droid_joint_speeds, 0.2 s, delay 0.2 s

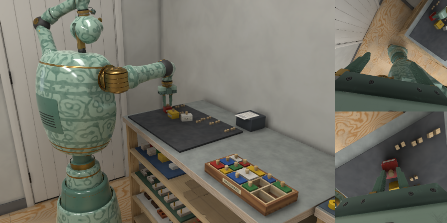R joints 99 7 -115 52 131 -86 10, 603 -87 65, 1 -1 -100, 84 -54 2, 29. L joints 168 51 -105 109 -95 143 -173, 287 240 485, 10 0 -100, 0 -100 0, 110. Torso joints 334. Base. Camera -803 -1235 680, 73 59 -34, 63 -78 -1

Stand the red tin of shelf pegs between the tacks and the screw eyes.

[0.00, -0.01, 0.01, -0.02, 0.01, -0.01, -0.01, 1.00, 0.00, 0.00, 0.00, 0.00, 0.00, 0.00, 0.00, 0.00, 0.000, 0.000, 0.000, 0.00]
